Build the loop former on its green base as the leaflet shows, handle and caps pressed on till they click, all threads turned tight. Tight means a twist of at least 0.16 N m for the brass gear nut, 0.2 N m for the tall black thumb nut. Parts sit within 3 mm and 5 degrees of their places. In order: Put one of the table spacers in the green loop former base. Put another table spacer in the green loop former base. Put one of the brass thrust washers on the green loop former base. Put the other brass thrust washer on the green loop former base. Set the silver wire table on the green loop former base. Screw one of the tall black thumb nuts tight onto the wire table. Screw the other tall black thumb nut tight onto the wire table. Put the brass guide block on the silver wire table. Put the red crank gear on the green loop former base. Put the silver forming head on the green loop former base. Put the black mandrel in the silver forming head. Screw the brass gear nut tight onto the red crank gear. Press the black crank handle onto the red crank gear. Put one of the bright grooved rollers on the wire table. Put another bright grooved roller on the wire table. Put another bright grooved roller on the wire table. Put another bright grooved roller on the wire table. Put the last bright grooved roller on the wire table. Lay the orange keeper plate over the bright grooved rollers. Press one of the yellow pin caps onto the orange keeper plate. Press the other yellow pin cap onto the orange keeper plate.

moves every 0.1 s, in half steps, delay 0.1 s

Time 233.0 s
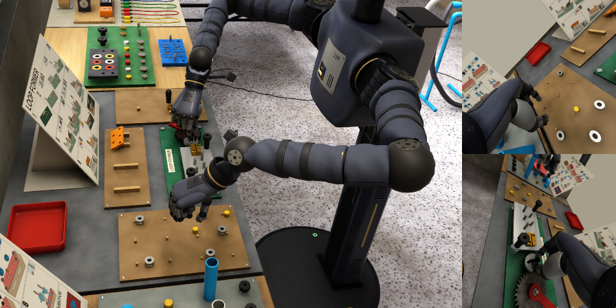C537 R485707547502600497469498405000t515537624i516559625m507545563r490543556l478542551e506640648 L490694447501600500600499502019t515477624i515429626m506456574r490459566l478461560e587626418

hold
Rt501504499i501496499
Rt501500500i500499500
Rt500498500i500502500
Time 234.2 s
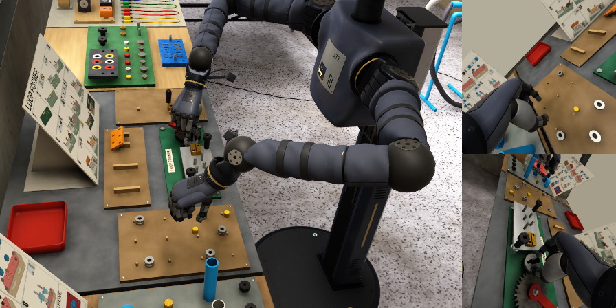C537 R485707547502600497469498405010t515529624i515565625m507543570r490541562l478540555e506640648 L490694447500600500600500502019t515477624i515429626m506456574r490459566l478461560e587626418

R500472500506500502500m500500502r500500502
R497450507506494502500m499500502r500500502l501500502
R491432520502482501500m499500502r500500502
R485436539500466500500m500500502l500500502
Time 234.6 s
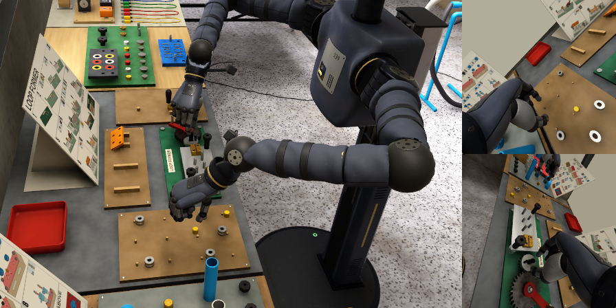C537 R485700548500600500473500404010t515529624i515566625m506543573r490541565l479540557e506637648 L490694447501600500600499502019t515477624i515429626m506456574r490459566l478461560e587626418

R479456554500450500500r500499501
R475476563500442500500
R473490567500436500500
R473500567500436500500l501499501e504514506
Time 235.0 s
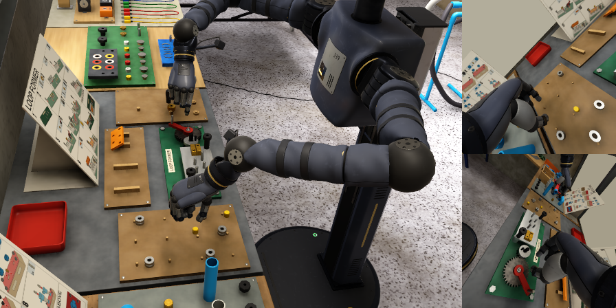C537 R480691560500600500509500400011t515529624i515566625m507543574r490540566l478540559e509635654 L490694447500600500600500502019t515477624i515429626m506456574r490459566l478461560e587626418

R476504561500442500500e499510497
R481508550501452498500e495508491
R486514538501464498500
R492514525502476501500
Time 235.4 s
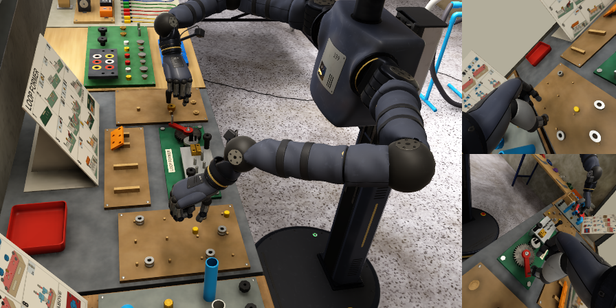C537 R475692573500600499548499412011t515529624i515566625m507543574r490540566l479539560e509639654 L490694447501600500600499502019t515477624i515429626m506456574r490459566l478461560e587626418

R496508509502488501500
R499502502
hold
hold
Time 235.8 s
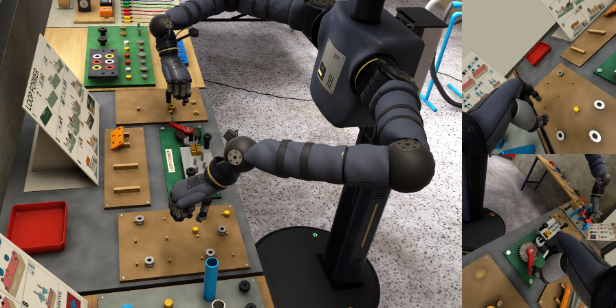C537 R475693574500600500553500415011t515529624i515566625m507543574r490540566l479539560e509639653 L490694447500600500600500502019t515477624i515429626m506456574r490459566l478461560e587626418

Rt500499500i500501500
Rt500493502i500509502m499501507
Rt500479502i502522502m498508528
Rt500469500i505531500m497535546
Rt500468497i505527498m499556541
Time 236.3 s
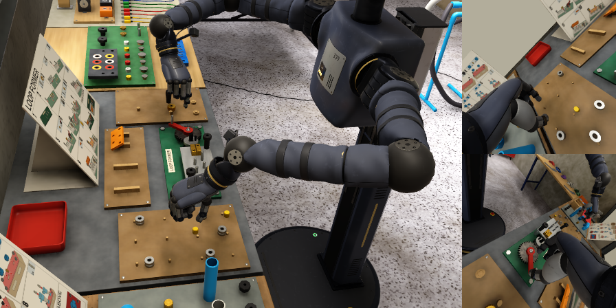C537 R475693574500600500553500415033t515516626i516581628m506546593r490540566l479539560e509639653 L490694447501600500600500502019t515477624i515429626m506456574r490459566l478461560e587626418

Rt500478497i506517497m501547522
Ri504509498m503529504
Rm502514500
hold
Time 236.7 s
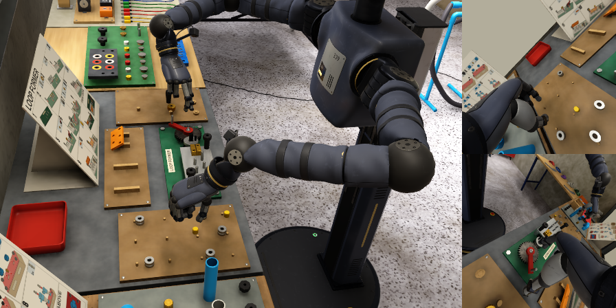C537 R475693574500600500553500415096t515488623i523603625m506600625r490540566l479539560e509639653 L490694447501600500600499502019t515477624i515429626m506456574r490459566l478461560e587626418

R498502506500496500500t500506501i501494500m500491500
R493506517500486500500t500514501i501488501
R489510530500474500500t500515501i500488500m500489500
R484516543500460500500t500512500i500489500m500488500
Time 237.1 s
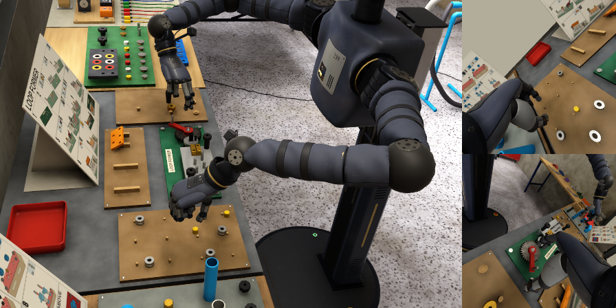C537 R474694576500600500559500419082t515498624i524595626m506595625r490540566l479539560e508639653 L490694447500600500600500502019t515477624i515429626m506456574r490459566l478461560e587626418

R480520552500450500500t500512500i500489500m500488500
R477522558500444500500t500513500i500488500m500488500
R476522561500442500500t500512500i500489500m500490500e483502469
R478528562502442501500t500503500i500499500m500498500l500500499e483502469
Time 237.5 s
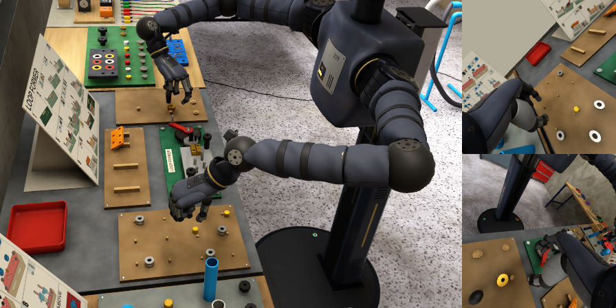C537 R470698588500600499584499446052t515513625i524581626m506581626r490540566l479539560e506642649 L490694447500600500600500502019t515477624i515429626m506456574r490459566l478461560e587626418

R480532557502446501500i500498500m500498500l500501500e488504473
R482536547502456501500t500499500i500499500m500499500
R485536535502468501500t500505499i500495499m500496499r500500499l500500499
R493536521502480501500t500500499i500499500m500499500r500501500l500499500
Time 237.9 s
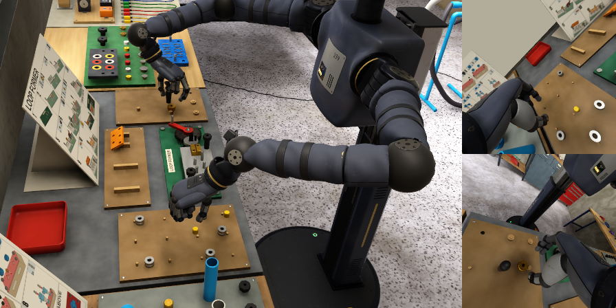C537 R466705599500600499598500479047t515515624i524577626m506577625r490540566l479540560e504643643 L490694447501600500600499502019t515477624i515429626m506456574r490459566l478461560e587626418

R498528510502490501500t500504500i500498500m500497500r500500499l500500499
R498514504t500500501m500499500r500500501l500500501
R499504502t500503501r499500500
R500500500500500500500t500500501r500500501
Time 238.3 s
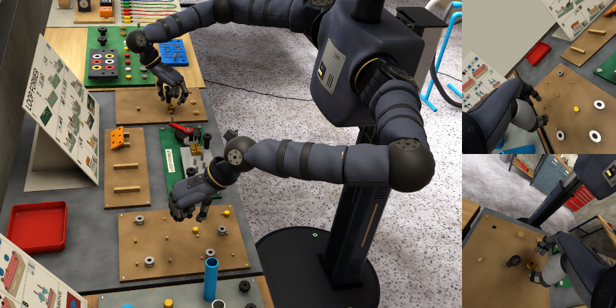C537 R465710601500600500599500485041t515518625i524575625m506575625r490540566l478539560e503645641 L490694447500600500600500502019t515477624i515429626m506456574r490459566l478461560e587626418

Rt500500499m500501500
R500504500t500499499
R501512498
R501520498
R500524500
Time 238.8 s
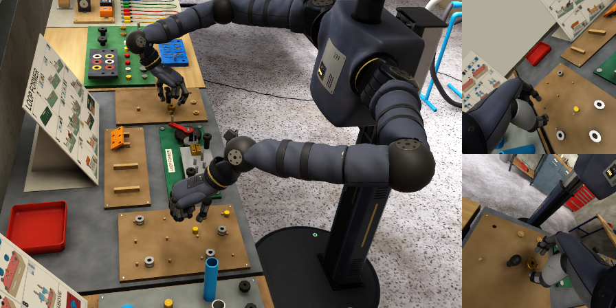C537 R465712601500600500599500485042t515518624i524575625m506576625r490540566l478539560e503646641 L490694447500600500600500502019t515477624i515429626m506456574r490459566l478461560e587626418

R500524500
R502522501
R501516498500498500500
hold
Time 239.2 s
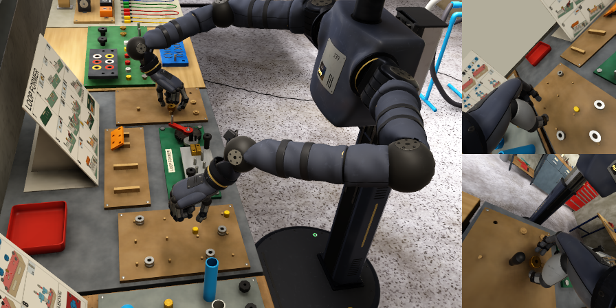C537 R465716601500600500599500485042t515518624i524575625m506576625r490540566l478539560e503648640 L490694447501600500600499502019t515477624i515429626m506456574r490459566l478461560e587626418

R500502500
hold
hold
Rt500504500i500495500m500495500
hold
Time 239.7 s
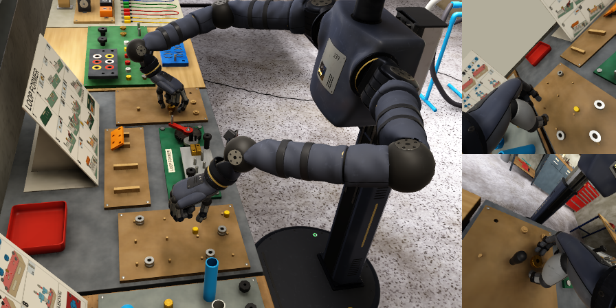C537 R465717601500600500599500486042t515518624i524575625m506575625r490540566l478539560e503649639 L490694447500600500600500502019t515477624i515429626m506456574r490459566l478461560e587626418

Ri500495500m500495500
Rt500503500i500495500m500495500
Rt500503500i500495500m500495500
Rt500503500i500495500m500495500
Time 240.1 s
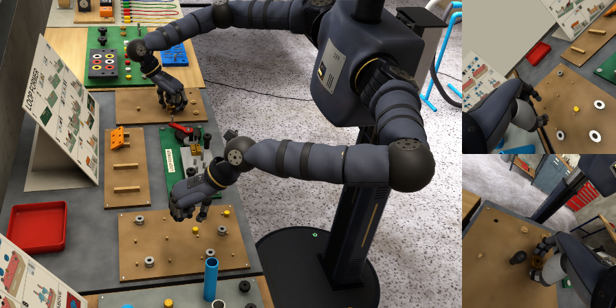C537 R465717601500600500599500486032t515522624i524569625m506570625r490540566l478539560e503649639 L490694447501600500600499502019t515477624i515429626m506456574r490459566l478461560e587626418

Rt500503500i500495500m500495500
Rt500503500i500495500m500495500
Rt500504500i500497500m500495500
Rt500501500m500499500
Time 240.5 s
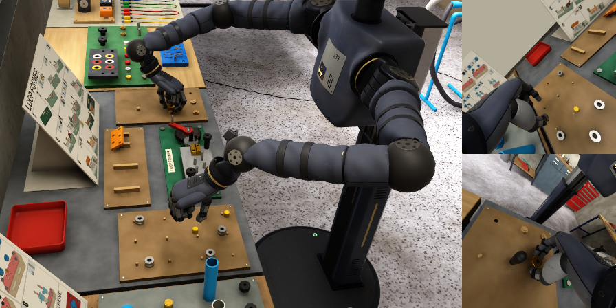C537 R465717601500600500599500486023t515525624i524563626m506563625r490540566l478539560e503649639 L490694447500600500600500502019t515477624i515429626m506456574r490459566l478461560e587626418

Rt500509498i499495498m500497498r500500498l501500498
Rt501517495i498491497m500493496r500500497l501500497
R500492500t502522494i498489497m500491496
R500474500t502520494r500500497l501500497
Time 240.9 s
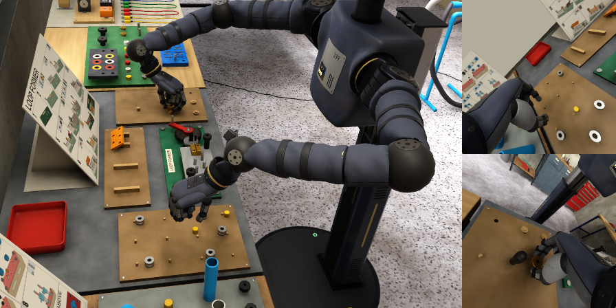C537 R465717601500600500599500486020t515526624i524562625m506562625r490540564l479539558e503649640 L490694447501600500600499502019t515477624i515429626m506456574r490459566l478461560e587626418

R502452494500496500500t502520494i499489496m499490496r500500497e498474506
R511434481500488500500t502520494r500500497l500500498e497466503
R519432460500478500500i498489496r500500497l500500498e491466490
R529446438500464500500e485476470
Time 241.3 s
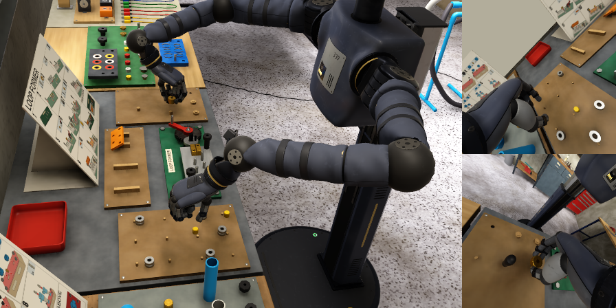C537 R466706598500600500600500492019t514527624i525561625m506562625r490540561l479539555e503644641 L490694447501600500600499502019t515477624i515429626m506456574r490459566l478461560e587626418

R534468421500452500500t503520494r500501497l500501498e480472450
R536484415500448500500e477470436
R537494414500448500500e482476431
R539500414501448498500r499501498l500501498e483478423
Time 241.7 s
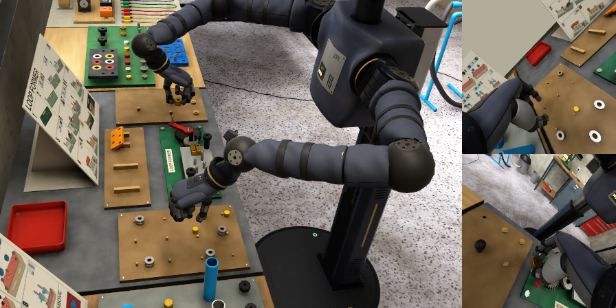C537 R473700581500600500597500526019t515527624i524561625m505561625r491541558l479540553e499638632 L490694447501600500600499502019t515477624i515429626m506456574r490459566l478461560e587626418

R537504420501450498500e487484423
R532506431500458500500e492496431 Le503504499
R524510445500466500500r500502499l500501499e496502444
R518518464502478501500
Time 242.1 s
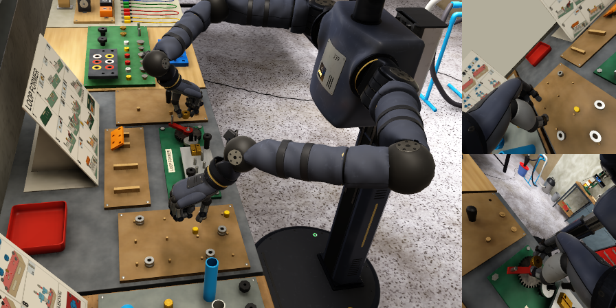C537 R480701565500600500582500557019t515527624i524561625m505561625r490541556l478541551e496635616 L490694447501600500600500502019t515477624i515429626m506456574r490459566l478461560e587627418

R511518479502488501500
R504510491500494500500
hold
hold
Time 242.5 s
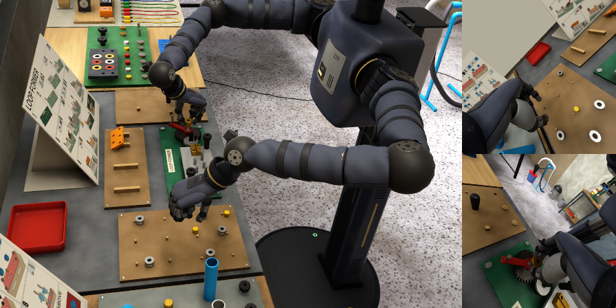C537 R482704561500600501577499564019t515527624i524561625m505561625r490543556l478542550e496637609 L490694447501600500600499502019t515477624i515429626m506456574r490459566l478461560e587627418

R501502503501502498500
R500504504500502496500
R498506504
R499506502
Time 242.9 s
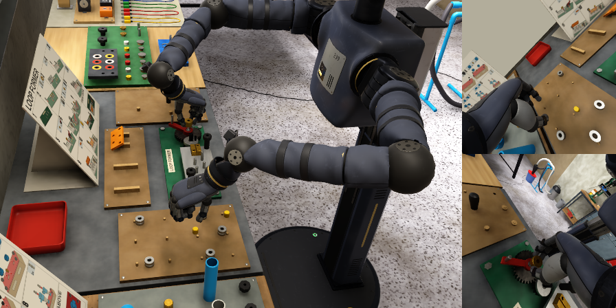C537 R482705562502600501577498563019t515527624i524561625m505561625r490543556l478542550e496637609 L490694447500600500600500502019t515477624i515429626m506456574r490459566l478461560e587627418

R502508501
R502508501
R500508500
R500508500
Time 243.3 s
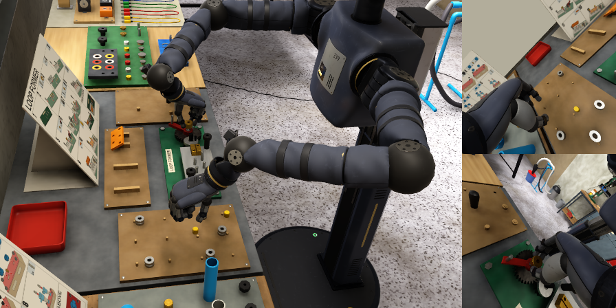C537 R482707562502600501577498563019t515527624i524561625m505561625r490543556l478542550e496638610 L490694447500600500600500502019t515477624i515429626m506456574r490459566l478461560e587627418

R500506500
hold
hold
R498498499499504502500t503528490i497485495m500488495
R498496499498510504500t504530489i497484494m500487494
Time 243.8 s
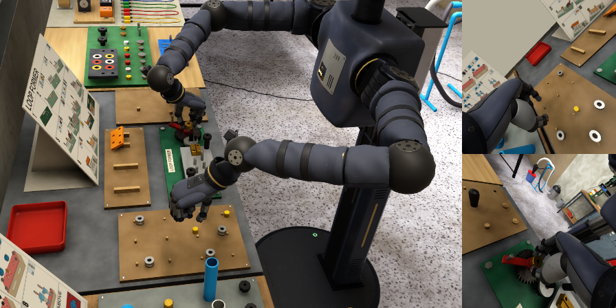C537 R482708562502600501577498563019t515527624i524561625m505561625r490543556l478542550e496639609 L490694447500600500600500502019t515477624i515429626m506456574r490459566l478461560e587627418

R498496499497528503500m500486494
R500498500499550502500i497483493
R498498499499578502500e503506543
R498498499499600502500
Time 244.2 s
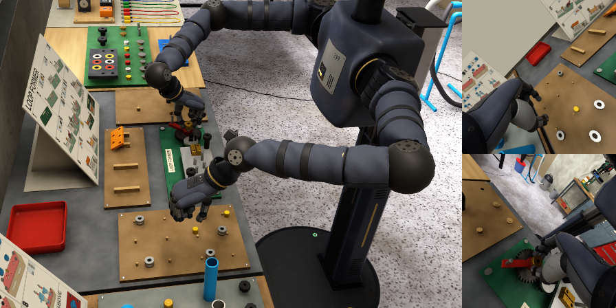C537 R482707562500600500589500546018t515528624i524561625m505562625r490543556l478542550e496640613 L490694447501600500600500502019t515477624i515429626m506456574r490459566l478461560e587627418

R498498499498612499500e509502580
R497498501498616499500
R497498501500616500500
R497498501500614500500e532494603
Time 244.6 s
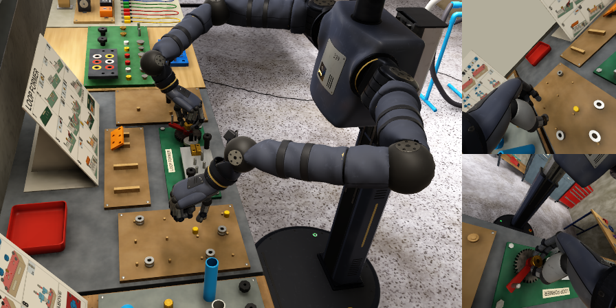C537 R482707561500600500596500471018t515528624i524561625m505562625r490543556l478542550e498641628 L490694447501600500600499502019t515477624i515429626m506456574r490459566l478461560e587627418

R497498501497614501500
R497498501499612502500e539476591
R497498501499600502500
R497498503499588502500e525456548 Le500498500
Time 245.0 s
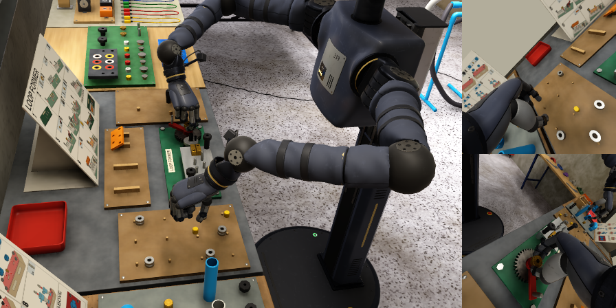C537 R482708561500600501536501407018t515528624i524562625m505562625r490543556l478542550e507637650 L490694447500600500600500502019t515477624i515429626m506456574r490459566l478461560e587627418

R498498504497578501500
R498498504497568501500e513450516
R498498504500558500500 Le500498500
R499498502500552500500
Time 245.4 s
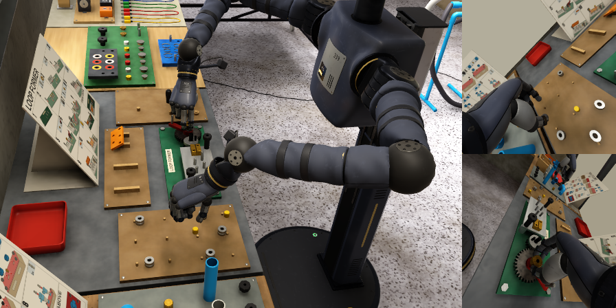C537 R482708561500600500488500401018t515528624i524562625m505562625r490543556l478542550e509630654 L490694447501600500600499502019t515477624i515429626m506456574r490459566l478461560e587627418

R501498503500550500500
R501500503500556500500
R501500503502564501500e498526499
R501498503502568501500
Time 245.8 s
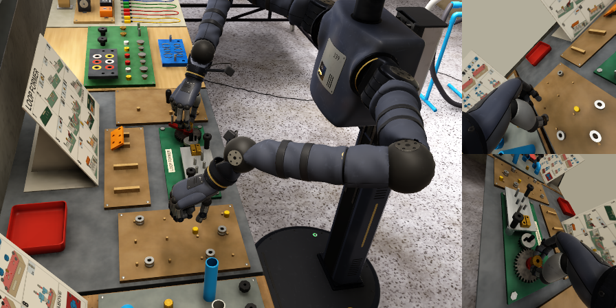C537 R482708561501600500451500413018t516528624i524562625m505561625r490543556l478542550e510626654 L490694447501600500600499502019t515477624i515429626m506456574r490459566l478461560e587626418

R501498503500578500500
R501498503500594500500e474532454
R501498503502608501500
R500498500502614501500e457524408
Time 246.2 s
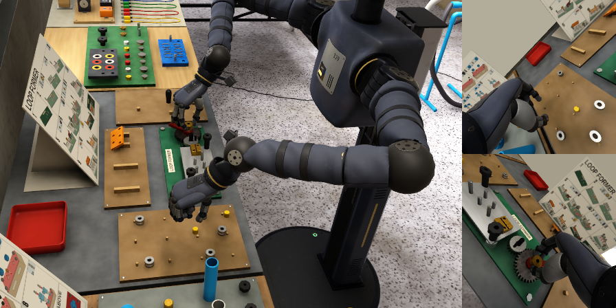C537 R482708561500600499407500463018t516528624i524562625m505561625r490543556l478542550e505635646 L490694447500600500600500502019t515477624i515429626m506456574r490459566l478461560e587626418

R500498500500614500500
R502498501501614498500t502530488e470532402
R502500501501614498500e475512400
R502500501503612499500e480476400
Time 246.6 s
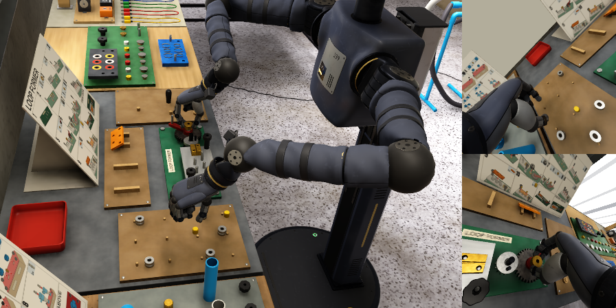C537 R482708561500600499406501535018t516528624i524561625m505561625r490543556l478542550e499640632 L490694447501600500600499502019t515477624i515429626m506456574r490459566l478461560e587627418

R502498501503592499500e487462418
R501498498503550499500
R502498501
hold
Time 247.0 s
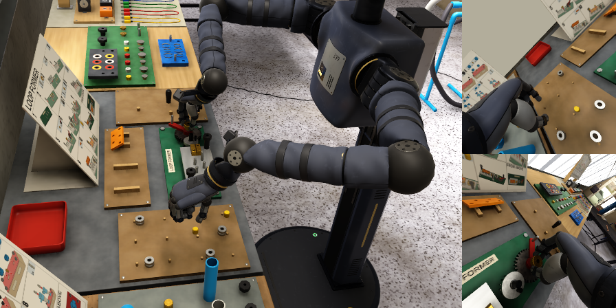C537 R482708561500600500445500583018t514528624i524561625m505562625r490543556l478542550e496635616 L490694447501600500600499502019t515477624i515429626m506456574r490459566l478461560e587627418

R502498501
R501498498500496500500t502517495i498490497m500492497
R502498501498492499500t500502500i500499500m500499500
R502498501498480499500t500499500i500501500m500501500
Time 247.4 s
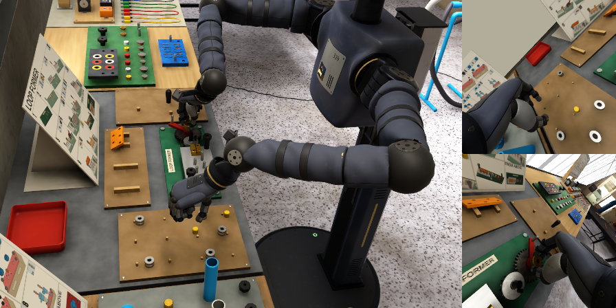C537 R482708561500600501444500583018t514528624i524562625m505562625r490543556l478542550e496635616 L490694447501600500600499502019t515477624i515429626m506456574r490459566l478461560e587627418

R500500500500460500500t500498500i500502500m500502500e501482522
R500500500500438500500t499497499i500503499m500504499
R500498500500412500500t499495500i500507500m500507500r500499502l500499501e509468556
R501500503498394499500m501506500r500498504l500499503
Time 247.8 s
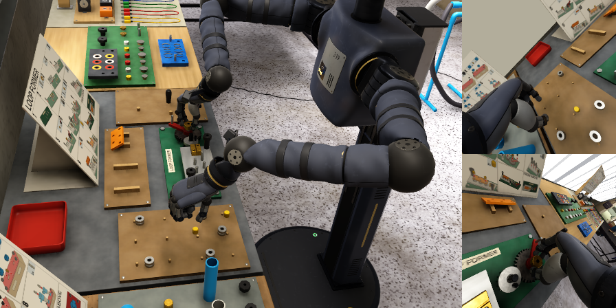C537 R482707561500600500424500565024t515525624i524565626m505565626r490543556l478542550e497632620 L490694447500600500600500502019t515477624i515429626m506456574r490459566l478461560e587626418

R501498503497388501500t500499500i500504500l501498506e525472593
R502498501497388501500t501501500m501501500r500499506l500499504
R500500500500388500500e536474589
R500500500500388500500r500500504l500500502
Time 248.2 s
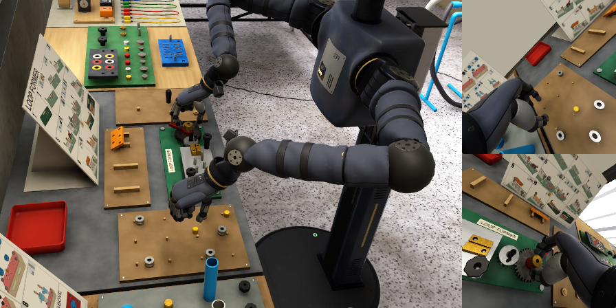C537 R482708561500600500400500491033t514522624i524570625m506571626r490541560l478540555e501627638 L490694447501600500600499502019t515477624i515429626m506456574r490459566l478461560e587627418

R500500500498392499500t500501500r500500502e533462555
R499500502496406498500r500500502
R497496501496436500500r500500502l501500502
R498496499497464501500e503460488
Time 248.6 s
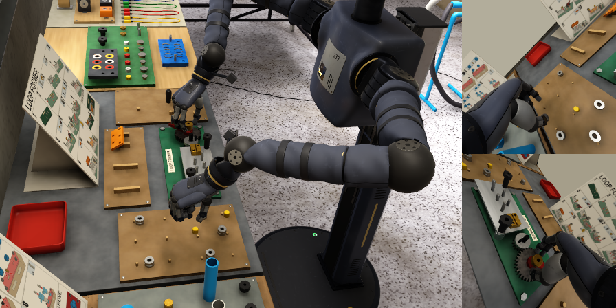C537 R482708562501600501435501424032t515523624i524570625m506571626r490541564l478540557e508619649 L490694447501600500600499502019t515477624i515429626m506456574r490459566l478461560e587627418

R498498499500476500500
R498500499500476500500l500499501
R500500500500476500500e498460469
R500500500500478500500e498468473
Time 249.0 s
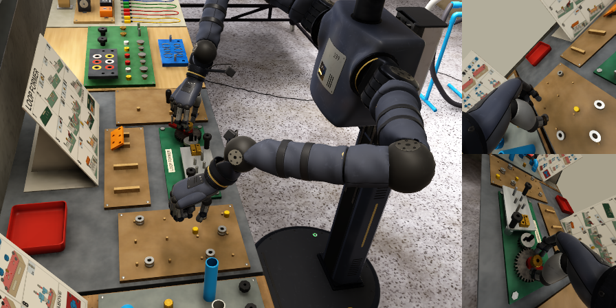C537 R482708561500600500455500411032t515524624i524570625m506571626r490541566l479540559e508610645 L490694447500600500600500502019t515477624i515429626m506456574r490459566l478461560e587627418

R497500501500478500500e498490488
R498500499500478500500
R500500500500476500500
R502500501500464500500
